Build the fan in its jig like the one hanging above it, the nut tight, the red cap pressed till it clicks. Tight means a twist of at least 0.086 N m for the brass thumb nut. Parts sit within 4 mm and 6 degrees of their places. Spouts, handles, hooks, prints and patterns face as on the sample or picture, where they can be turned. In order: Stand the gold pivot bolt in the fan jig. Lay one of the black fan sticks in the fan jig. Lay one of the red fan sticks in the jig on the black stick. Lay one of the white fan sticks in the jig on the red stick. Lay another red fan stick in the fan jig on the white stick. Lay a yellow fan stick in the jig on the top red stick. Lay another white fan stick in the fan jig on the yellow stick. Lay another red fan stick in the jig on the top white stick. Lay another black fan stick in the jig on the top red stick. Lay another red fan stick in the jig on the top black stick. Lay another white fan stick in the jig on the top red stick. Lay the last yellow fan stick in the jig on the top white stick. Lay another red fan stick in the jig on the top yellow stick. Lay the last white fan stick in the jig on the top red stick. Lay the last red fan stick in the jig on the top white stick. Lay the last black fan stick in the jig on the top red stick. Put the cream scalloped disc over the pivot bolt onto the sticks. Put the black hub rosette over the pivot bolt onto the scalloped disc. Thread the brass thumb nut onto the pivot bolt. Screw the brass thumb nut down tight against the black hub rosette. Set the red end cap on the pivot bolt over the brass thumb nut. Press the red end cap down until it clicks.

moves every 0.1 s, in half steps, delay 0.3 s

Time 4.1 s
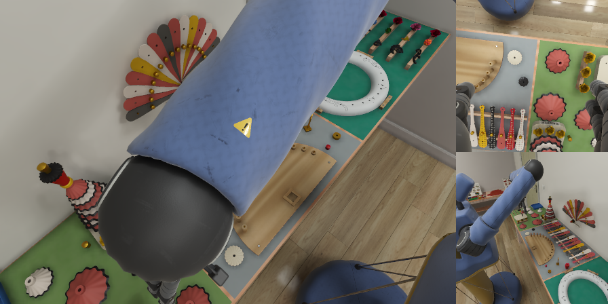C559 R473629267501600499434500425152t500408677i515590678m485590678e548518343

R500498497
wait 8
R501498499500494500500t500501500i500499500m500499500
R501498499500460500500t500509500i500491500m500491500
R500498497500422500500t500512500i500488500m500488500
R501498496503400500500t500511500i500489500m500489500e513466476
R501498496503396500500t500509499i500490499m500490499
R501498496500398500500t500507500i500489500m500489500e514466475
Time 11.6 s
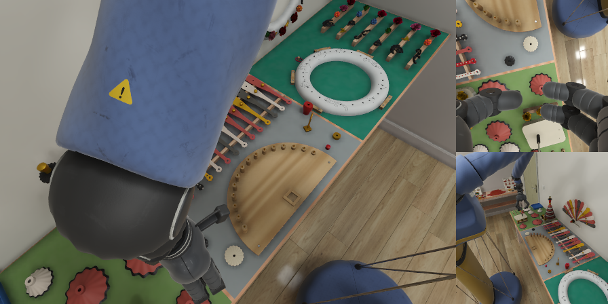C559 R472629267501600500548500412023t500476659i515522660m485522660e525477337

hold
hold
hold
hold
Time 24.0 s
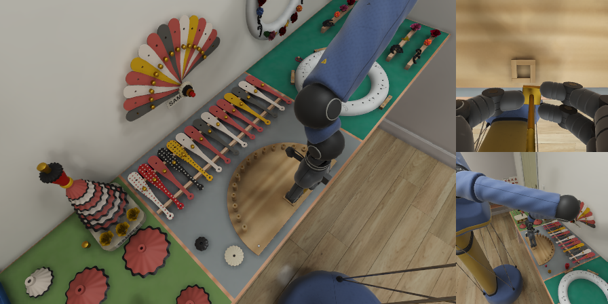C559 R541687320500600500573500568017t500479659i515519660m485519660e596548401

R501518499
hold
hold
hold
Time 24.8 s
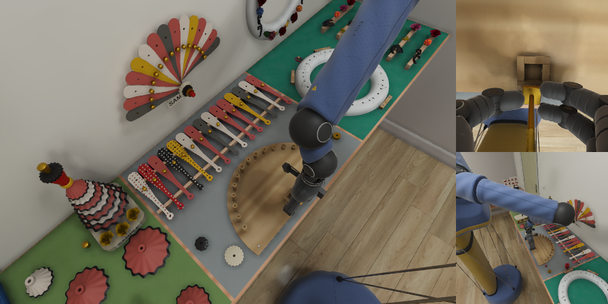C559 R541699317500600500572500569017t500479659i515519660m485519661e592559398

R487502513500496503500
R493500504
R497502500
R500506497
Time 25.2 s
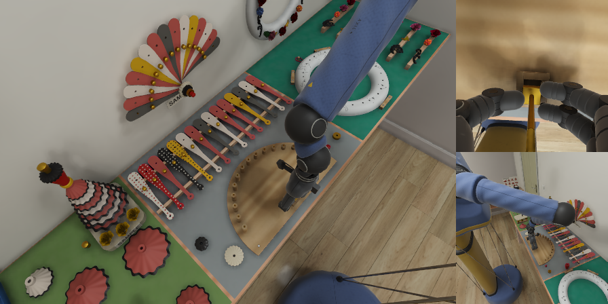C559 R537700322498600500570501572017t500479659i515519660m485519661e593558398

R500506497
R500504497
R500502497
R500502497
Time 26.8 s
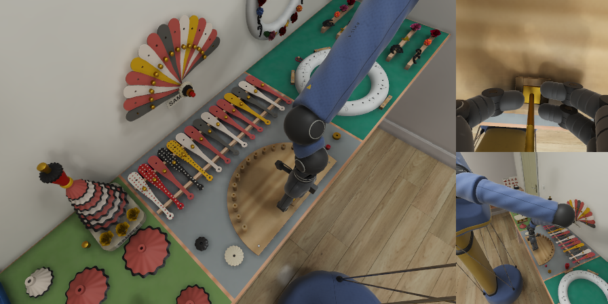C559 R536703322498600500569502572018t500479659i515519660m485520661e593560398

Rt500497500
hold
Rm500500499
hold
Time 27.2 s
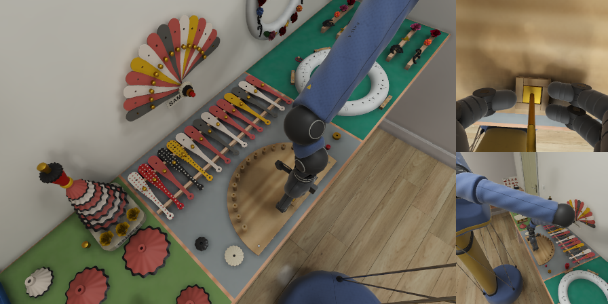C559 R536703322498600500569502572038t500469659i515529660m485529661e593560398

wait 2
R500496497
R500486497e499486504
R496470501
R480452517
R462440535
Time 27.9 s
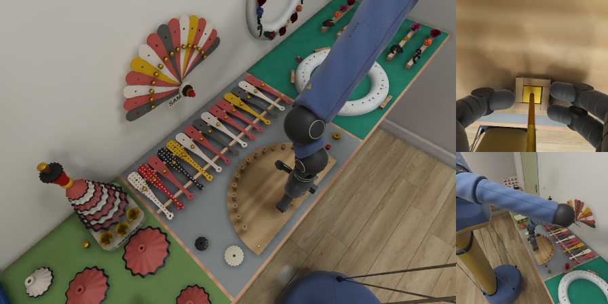C559 R536702322498600500569502572040t500468659i515530660m485530660e593560398

R446436553
R442442569
R453458586
R471476599501502499500e531460514
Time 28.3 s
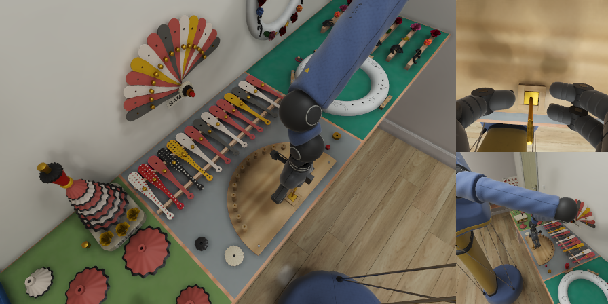C559 R531692327498600500569502572040t500468659i515530660m485530660e592552400

R485488607501504499500e540466514
R492494612e544472513
R495498612500502500500
R496500613500504500500
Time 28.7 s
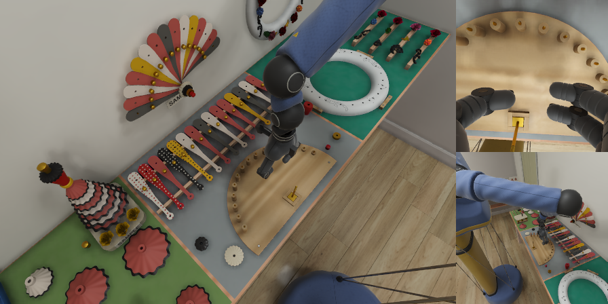C559 R522685347498600500570501572040t500468659i515530660m485530660e595542402

R496498613
R495498612503504500500
R497498610
R497498610501504499500
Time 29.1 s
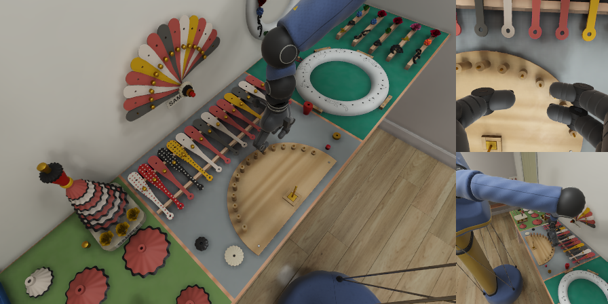C559 R522686371499600499571501570040t500468659i515530660m485530660e604537405

R495498612e501490501
R492500609501502499500
R488510605503502500500
R481522597503504500500
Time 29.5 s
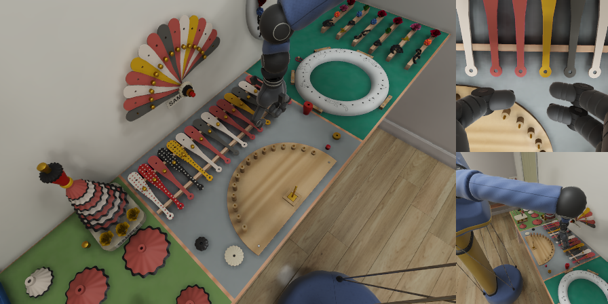C559 R521686395499600499573501568040t500468659i515530660m485530660e608535405

R474538579
R467546561
R470540538
R480526520
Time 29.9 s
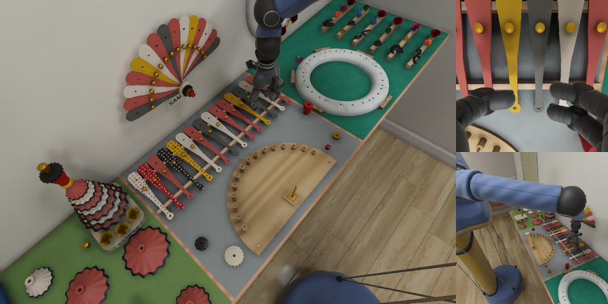C559 R518690417500600500574500567040t500468659i515530660m485530660e605536405

R493512504
hold
R500496497
R500496497500502500500
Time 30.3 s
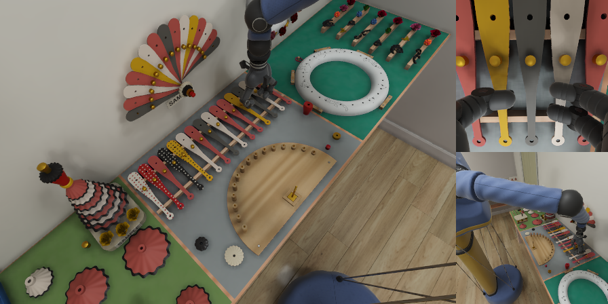C559 R513698425500600500575500567040t500468659i515530660m485530660e596542403

hold
hold
R494508503t500505500i500495500m500496501
R491518506501498499500t500506500
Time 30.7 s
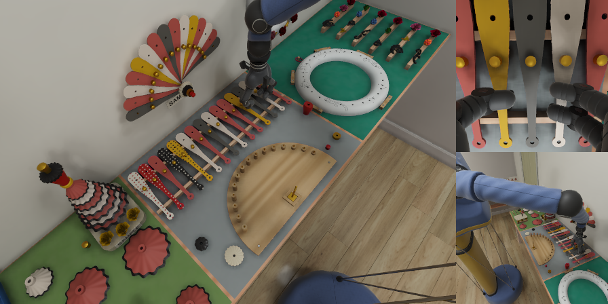C559 R513698425500600500575500566040t500468659i515530660m485530660e596543402

R493520504i500495500m500495500
R496516501t500503500i500495500m500494500
R499508499t500502500i500495500m500494500
R500502497t500502500i500495500m500495500
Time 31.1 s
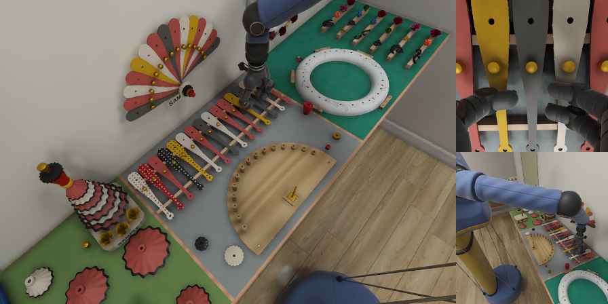C559 R511701426500600500574500567032t500472659i515527660m485527661e593544402

Rt500502501i500495500m500495500
R501500499t500503501i500495500m500494500
Rt500503500i500495500
Rt500504500i500495500m500494500
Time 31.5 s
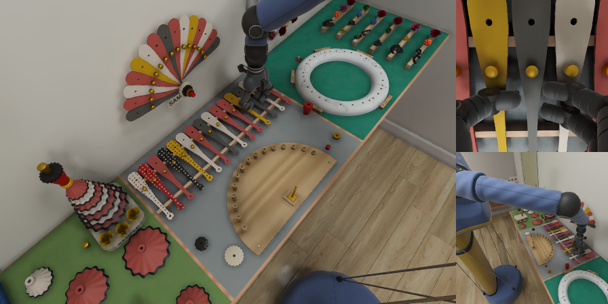C559 R511703426500600500574500567023t500475658i515521660m485521660e592546401

Rt500504500i500495500m500494500
Rt500499500i500499500m500494500
Rt500501499i500498499m500499499
R500500497500500500500t500502498i500498498m500499498
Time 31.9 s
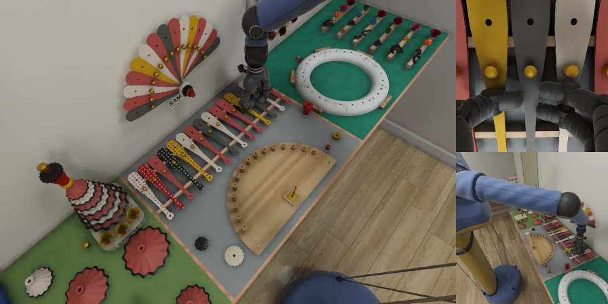C559 R511703426500600500574500567015t500478659i515517661m485515661e592546401

R500498497
hold
Rm500499500
hold
hold
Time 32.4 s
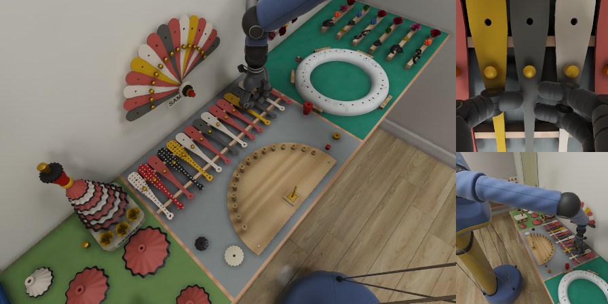C559 R511703426500600500574500567014t500478658i515516660m485513660e592546401

hold
hold
R501498499
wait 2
R504486496
R509470492500502500500
R513444482500508500500
R520426472500516500500
R526414463500526500500
R526416458500534500500e549460513
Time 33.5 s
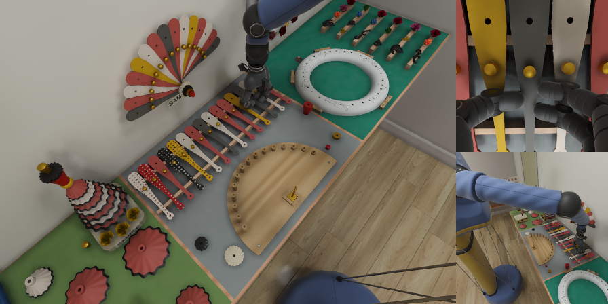C559 R512701426500600500575500566014t500478658i515516660m485513660e594544402

R527430448499538499500
R526448438499540499500
R530472425499540499500
R533488417499540501500
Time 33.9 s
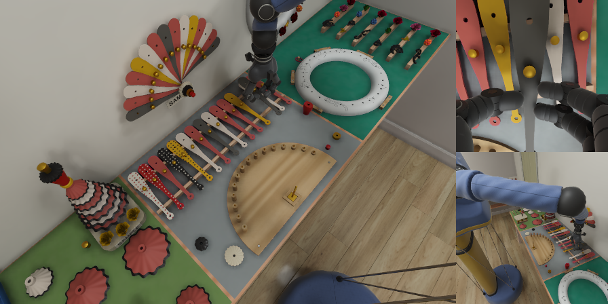C559 R517685419500600501585500553014t500478658i515516660m485513660e605535405

R534496413499538501500
R534498413499538499500
R533498411499538499500t500503500i500497499e521514499
R533500411499540499500e521514499
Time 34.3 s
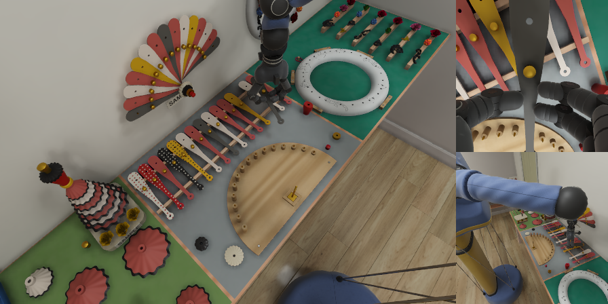C559 R523678405500600501597500526014t500478658i515516660m485513660e615534406

R536500411500540500500e524514499
R536498411499538501500
R534496413497538500500
R534498413499540499500
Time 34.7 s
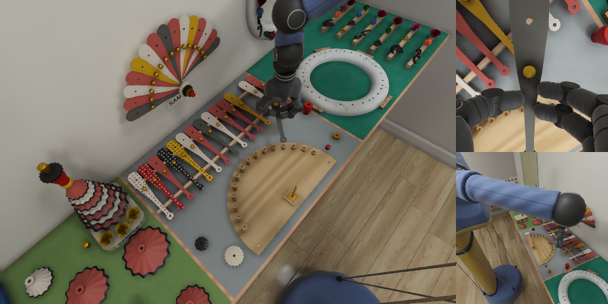C559 R530678387500600501600500498013t500479659i515516660m485513660e621537406

R533500411500540500500
R533500411500538500500
R534500415499536499500e506518497
R530502422499530499500e501516499
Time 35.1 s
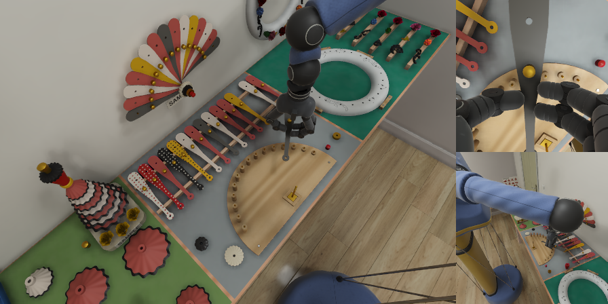C559 R537678369500600500595500470013t500479659i515516660m485514660e625541405

R522502442500520500500e500516497
R516504462500512500500e503514497
R507502482e506504500
hold
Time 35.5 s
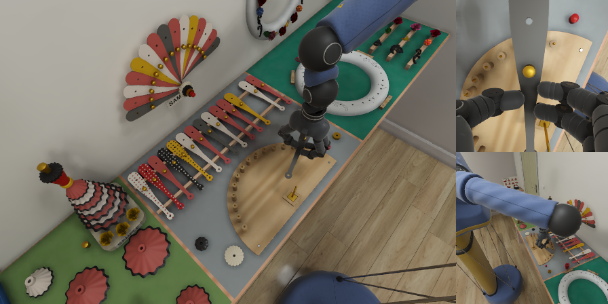C559 R544678352500600500585500447013t500479659i515516660m485514660e625545404

hold
hold
Rt500503498m500498500
hold
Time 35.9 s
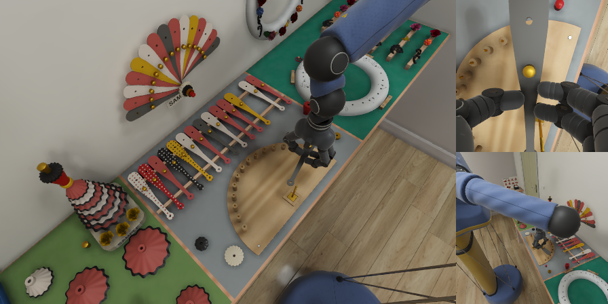C559 R546679347500600500581500442013t500479659i515516660m485514660e625547404

R509496492
R521494482
R527494479
R518494485
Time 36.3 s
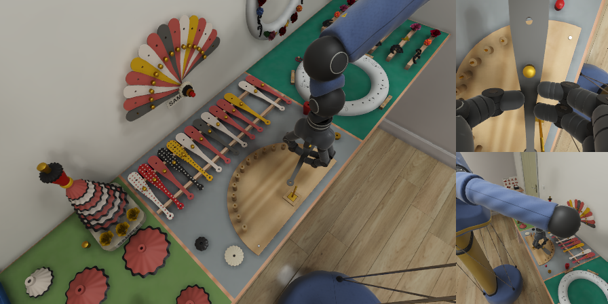C559 R546679347500600500582500442013t500479659i515516660m485513661e624546404

R507500493
R500510497
R500512497
R500506497
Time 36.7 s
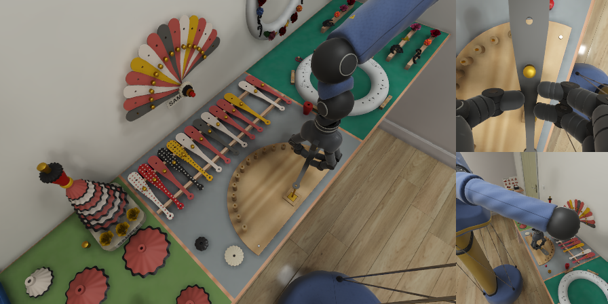C559 R550679344500600500582500442013t500479659i515516660m485513661e627547404

hold
hold
hold
R500512497
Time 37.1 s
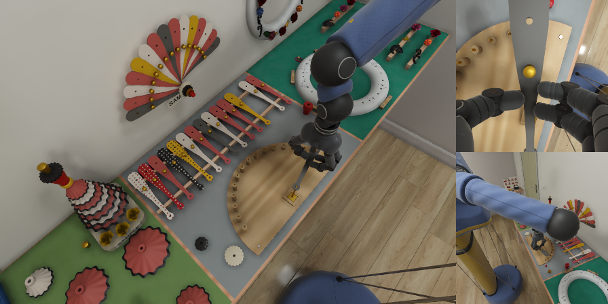C559 R550681344500600500582500442013t500479659i515516660m485513661e627548404

R500528497
R500532497
R500524497
R501512496
hold
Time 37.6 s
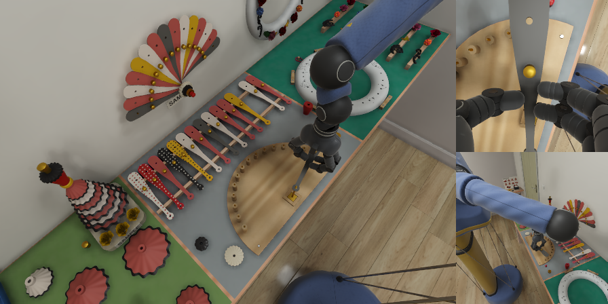C559 R550684344500600500582500442013t500479659i515516660m485513661e627550403

hold
hold
R499508499499500501500
R499522499
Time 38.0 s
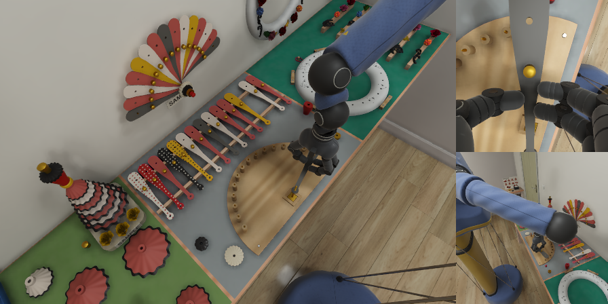C559 R550688344500600500582500442013t500479659i515516660m485513661e627552403

R500542500496500501500e509518494
R500554500496498501500e510524493
R501550499497498503500e511524492
R500536497
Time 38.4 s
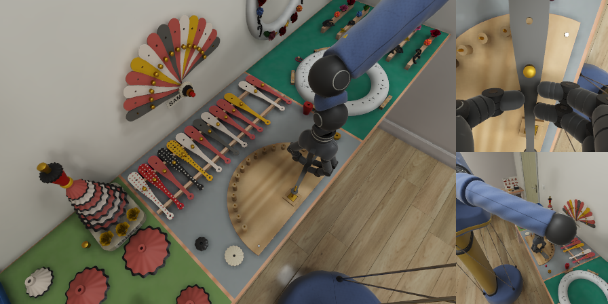C559 R550691344500600499582500442013t500479659i515516660m485513661e627554402

R500522497
R499516496499500501500
hold
hold
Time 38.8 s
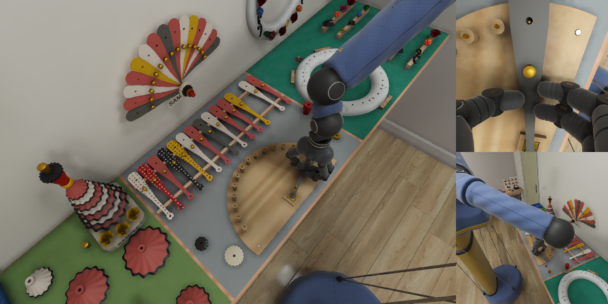C559 R550701344499600497582499443013t500479659i515516660m485513661e627558401

hold
Rt500502499i500498499m500499499
Rt500499500i500499500m500499500
Rt500498500i500502500m500502500
Rt500497500i500503500m500503500
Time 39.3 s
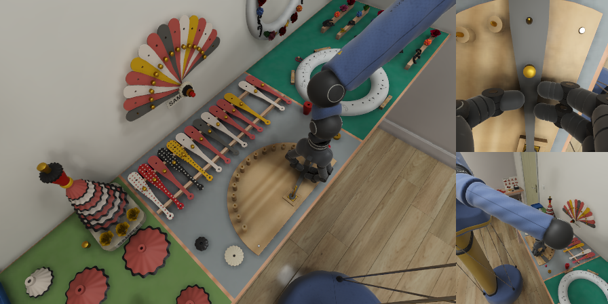C559 R550702344498600496582499443013t500479659i515516660m485513661e628559400

Rt500496500i500505500m500505500
Rt500493500i500509500m500512500
Rt500490501i500512500m500515500
Rt500493501
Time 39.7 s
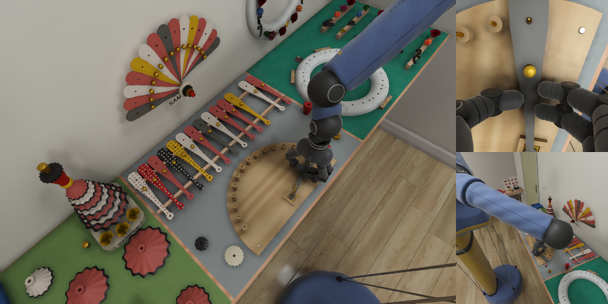C559 R550702344498600496582499443016t500477659i515517660m485515661e628559400

Rt500496500
Rm500503499
R501490499t500500499
R500478497
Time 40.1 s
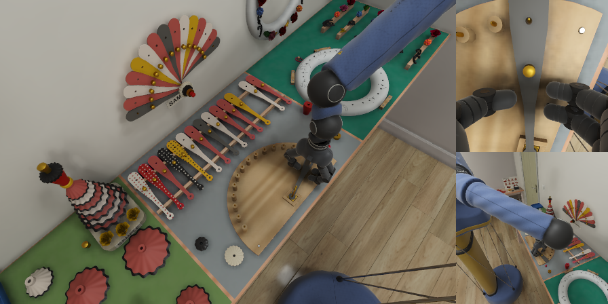C559 R550702344498600496582499443037t500468660i515528660m485528661e628559400

R494460503500494500500
R487446510503482500500
R480438523503470500500
R476444535501464499500e490454513
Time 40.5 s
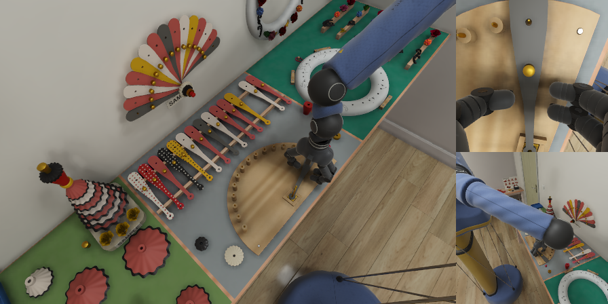C559 R550701344498600496582499443041t500467659i515530660m485531660e628558401

R476456555501460499500e496452513
R480470576501460499500
R482482596501460501500
R485490607501462501500
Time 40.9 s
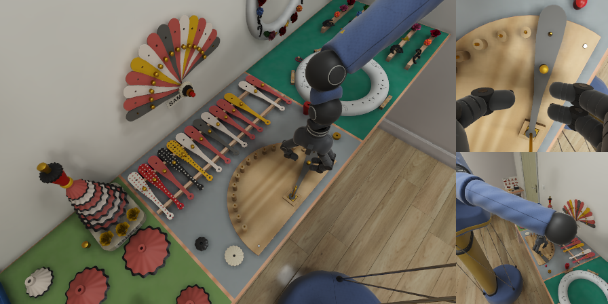C559 R546690349498600497591500459041t500468659i515530660m485531660e627551403

R488496613503462500500
R488498613503462500500e504474504
R487498614503462500500
R488496613503462500500
